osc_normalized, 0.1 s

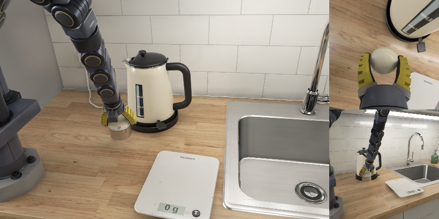R 251 178 93, -11 45 -88, 98 22 -1, 56. Camera 543 -477 537, -20 84 -51, 98 20 -5

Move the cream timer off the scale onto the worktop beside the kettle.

[-0.049, 0.026, -0.064, -0.012, -0.001, 0.063, -0.02]
